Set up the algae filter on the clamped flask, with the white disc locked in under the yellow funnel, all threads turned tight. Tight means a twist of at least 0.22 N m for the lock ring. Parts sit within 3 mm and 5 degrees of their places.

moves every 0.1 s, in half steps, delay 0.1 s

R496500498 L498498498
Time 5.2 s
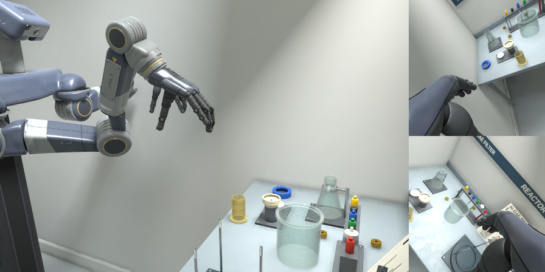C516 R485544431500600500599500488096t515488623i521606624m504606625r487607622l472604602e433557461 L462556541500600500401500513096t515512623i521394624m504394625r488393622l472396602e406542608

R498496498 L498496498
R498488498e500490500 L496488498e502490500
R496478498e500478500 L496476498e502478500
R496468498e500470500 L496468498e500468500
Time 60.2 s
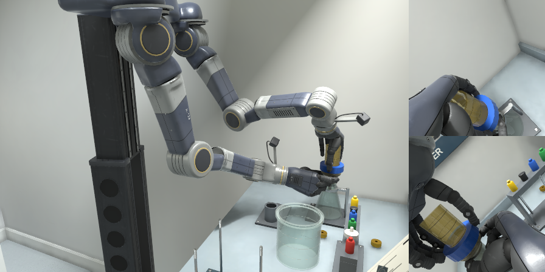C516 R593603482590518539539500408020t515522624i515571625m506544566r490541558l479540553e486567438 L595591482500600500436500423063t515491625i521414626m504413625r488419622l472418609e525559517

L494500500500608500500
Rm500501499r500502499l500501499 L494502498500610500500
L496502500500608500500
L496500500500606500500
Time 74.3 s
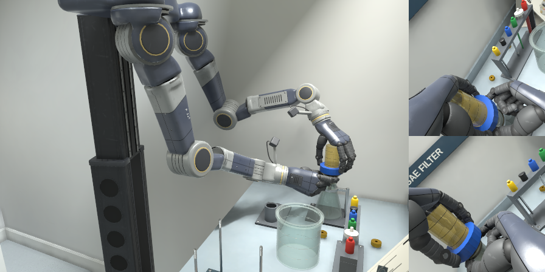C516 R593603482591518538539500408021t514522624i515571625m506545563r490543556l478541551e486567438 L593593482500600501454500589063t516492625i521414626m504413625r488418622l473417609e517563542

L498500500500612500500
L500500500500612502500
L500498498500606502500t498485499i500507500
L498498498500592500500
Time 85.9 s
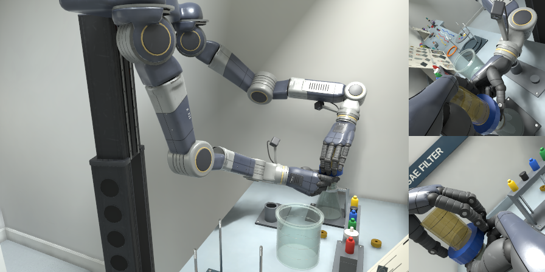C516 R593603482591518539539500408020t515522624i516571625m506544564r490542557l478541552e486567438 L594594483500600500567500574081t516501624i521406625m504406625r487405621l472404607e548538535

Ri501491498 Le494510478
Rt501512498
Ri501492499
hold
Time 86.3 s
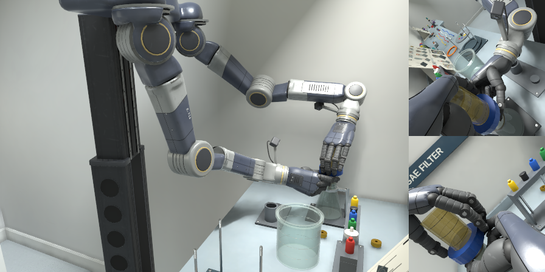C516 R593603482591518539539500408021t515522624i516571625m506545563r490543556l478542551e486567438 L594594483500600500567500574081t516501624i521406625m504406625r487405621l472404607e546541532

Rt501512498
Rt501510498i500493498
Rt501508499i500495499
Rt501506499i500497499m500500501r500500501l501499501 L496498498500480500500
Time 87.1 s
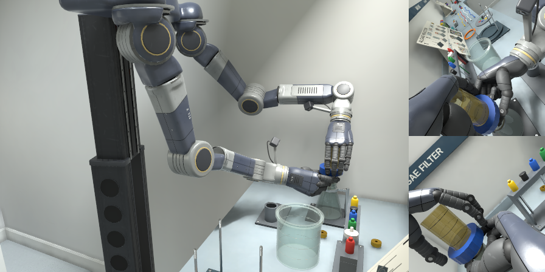C516 R593603482591518539539500408021t515522625i515572625m506544565r490542558l478541553e486567438 L594594483500600500534500594081t516501624i521406625m504406625r487405621l472404607e539548536

L496498494500408500500
Rt501509499i501494499 L496496496500418500500
Rt501511498i501492498r500501499l500500499 L498498496500432500500t499497500i500503500m500502500r500503500l500502501
Rt501514497i501490498m500501499 L498498496500456500500t499488500i500511500m500511500r500512500l500510503
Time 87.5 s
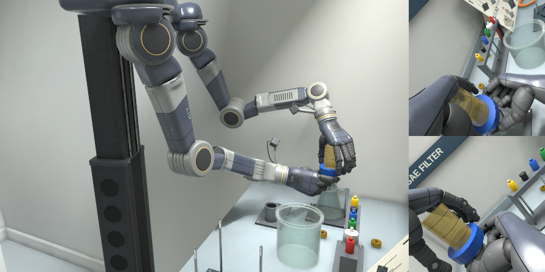C516 R593603482591518539539500408021t515522624i515572625m506544565r490542558l478541553e486567438 L593593482500600500470500595080t516501624i521406625m504406625r487405621l472404607e522561539

Rt501515497i501489498 L498500496500480500500t500487500i500512500m500512500r500512500l500511502
Rt502524494i502481495 L498504498500502500500t500497500i500501500m500501500r500505500l500505501
Rt503531490i504473491 L496508498502518500500t501490500i500504500m500499499r500501500l500501500
Rr500500499l500501499 L496510500502546500500t501477498i499510500m500502499
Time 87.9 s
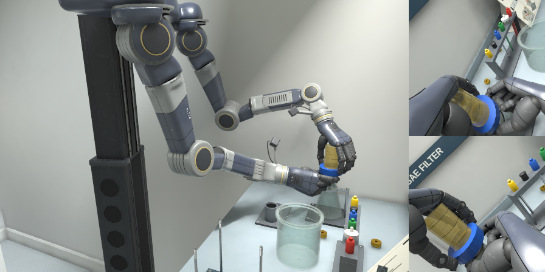C516 R593603482591518539539500408020t515523624i515571625m506545564r490543557l478541552e486567438 L594594482500600499460500591067t515494624i521413625m504413625r487416621l472414609e518563538

Rt503532489i504472490m500500499 L496506500500576500500t502470496i499516499m500507499
L498504498500598500500t500472496i500516499
R496498498i503473491 L498504498500608500500t496470495i501521498m501511499r500504500l500504500
L496506498500608500500t493471495
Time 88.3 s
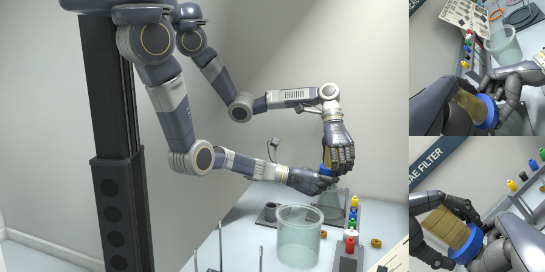C516 R593603482591518538538500408020t515522625i515570624m506545563r490543556l478542551e487567438 L594595483500600501517499599062t521490624i520413625m503413625r487416621l472414609e530556539

L496506498500600500500t492471495
L496506500500568500500t490470494
hold
L496504500500508500500t489470494
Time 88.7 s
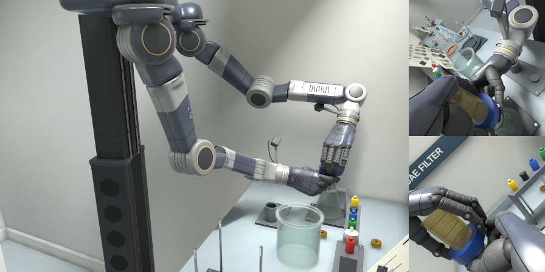C516 R594603482591518538538500408019t515523625i514569625m506545563r490542556l478542551e487567439 L594595483500600500568500574061t521490624i520413625m503414625r487420621l472418609e546541531

hold
Rt501528491i504477493 Lt488472494m502510499
Rt501512497i502490498
Rt500499500i500501500 Lt487473495i501519499
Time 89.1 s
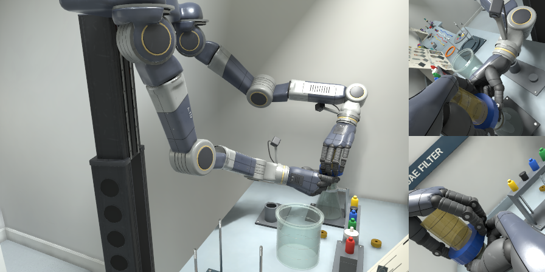C516 R594603482591518537538500407020t515523625i514570625m506545563r490542556l478542551e487567439 L594595483500600500568500573062t520490624i520413625m504413625r487420621l472418609e546540531

Rt500498500i500502500 L496504498
Rt500498500i500502500 Lt493473496i500517499r500504500
Rt500497500i500503500 Lt498473496i499515499m500510499
Rt500494499i500505500m500499504r500499502l501498502 Lt501472496
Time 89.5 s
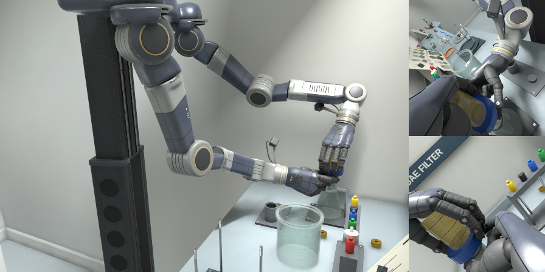C516 R593603482591518538539500408025t515519625i514573625m506545563r490543556l478542551e486567438 L593595483500600500569500573062t510492624i523416626m506413625r487420622l472418609e546540531

Rt500496499i500505500m500500506r500498506l500499503 Lt502469496i499515499m499510499
Rm500500506r500500505l501498506 Lt502468495i499516498
Rt500496500i501504500m500500506r500499503l500500504
Rt500497500m500499505r500500502 L500502496t501473496i499514499m499509499
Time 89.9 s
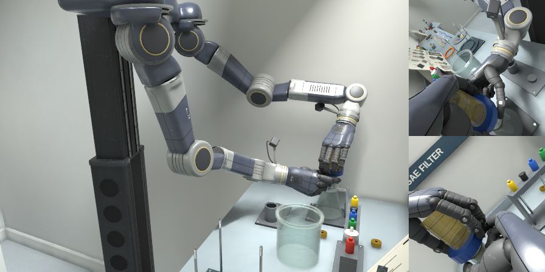C516 R593603482591518539539500408031t515515624i514578625m506545569r490541561l478540556e486567438 L594595483500600500569500572062t511491624i523415625m505413625r487420622l472418609e546540530

Rm500499504r500500503l500500502 L500496496t500489500i499506500m500504500r500501500
R498498496r500500504 L500490496t500501500i500499500m500499500r500499500
R482496488m500500501r500500505 L498488496t500502500i500498500m500498500r500498500l500498500
R460492478r500500505l501500501 L498490498500498500500t500502500i500497500m500497500r500497500l500497500
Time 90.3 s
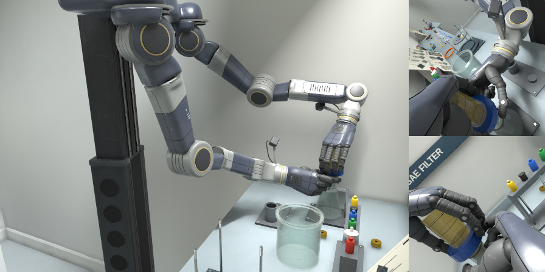C516 R592602482591518538539500408035t515512624i515581625m506543574r490540564l478540558e486567438 L594594483500600500569500572065t511493624i523414625m505412625r487419622l472418609e547540530

R444486476 L496494498500464500500t500503500i500496500m500496500r500496500l500496500
R436484474r499500500 L494496498500420500500t501508500i499492500m500492500r500487500l500489498
R432480474r500500499l500499501 L492498500500396500500t502507500m499495500l500490497
R432474474 L494496500500394500500t503504500i499497500m499498500e414572532
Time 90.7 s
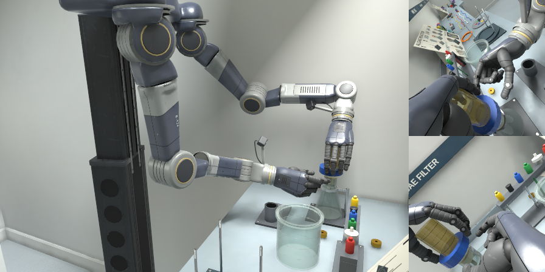C516 R581600476590518539539500408035t515512624i515581625m506544574r490540567l479540559e475570431 L594593482500600500536500593078t512499624i522407626m505406625r487410622l472409608e540547535

R436472472 L498470498500424500500i499500500
R438470470 L500438496500464500500l500497499
R446474474 L500412496500482500500
R458480482 L494398498500484500500
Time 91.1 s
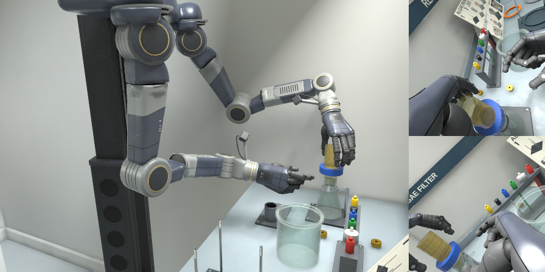C516 R567594470590518539539500408035t515512624i515581625m506544574r490540566l479539560e461571422 L594584482500600500490500599081t514501624i521406625m504405625r487405622l473407608e529557540

R476488492 L466410488500480500500
R490494498 L434434474500478500500
L410462462500480500500r501500500
L400482458500482500500
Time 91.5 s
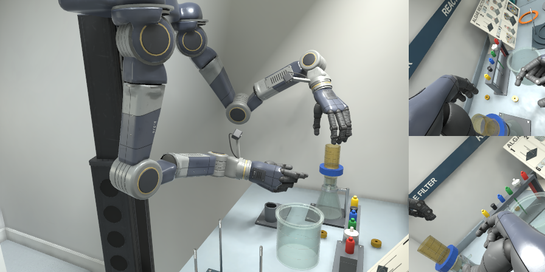C516 R563592469591518539539500408035t515512624i515581625m506544574r490540566l479539560e456570419 L584567479501600500475500597081t515501624i521406625m504405625r487405622l472404607e528557540

L414494462500486502500
L436496472500490502500
L464498484
L486500494
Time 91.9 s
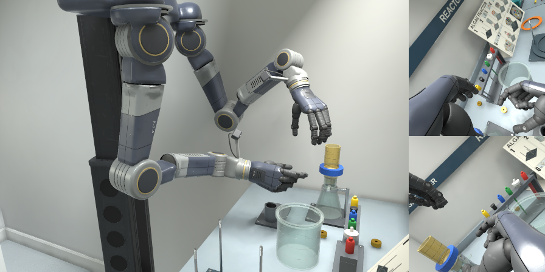C516 R562592469591518539539500408035t515512624i515581625m506544574r490540566l479539560e456570419 L568565471500600500465500594081t515501624i521406625m504405625r488405622l472404607e519563537

hold
hold
hold
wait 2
L500500502
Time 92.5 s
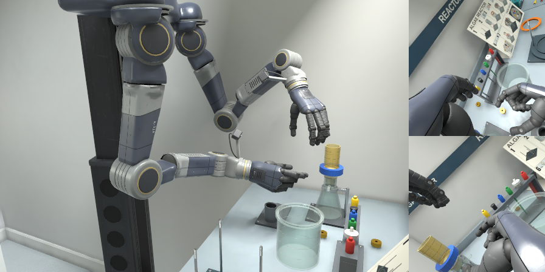C516 R563592469591518539539500408035t515512624i515581625m506544574r490540566l479539560e456570419 L567566471500600500466500594081t515501624i521406625m504405625r488405622l472404607e518563536

hold
hold
hold
hold
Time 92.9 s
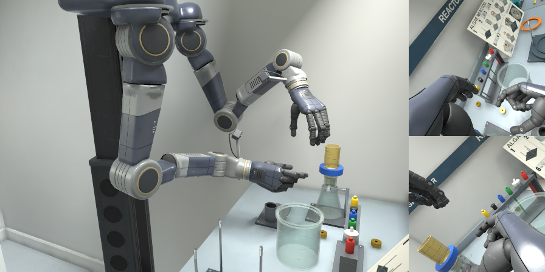C516 R563592469591518539539500408035t515512624i515581625m506544574r490540566l479539560e456570419 L568566471500600500466500594081t515501624i521406625m504405625r488405622l472404607e518563536

hold
hold
hold
hold
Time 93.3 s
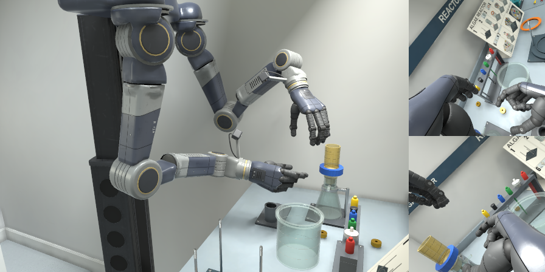C516 R563592469591518539539500408035t515512624i515581625m506544574r490540566l479539560e456570419 L568566471500600500466500594081t515501624i521406625m504405625r488405622l472404607e518563536

hold
hold
hold
hold
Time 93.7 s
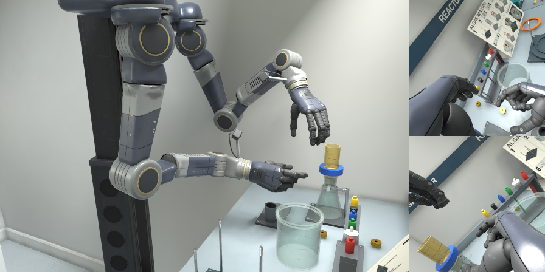C516 R563592469591518539539500408035t515512624i515581625m506544574r490540566l479539560e456570419 L568566471500600500466500594081t515501624i521406625m504405625r488405622l472404607e518563536

done
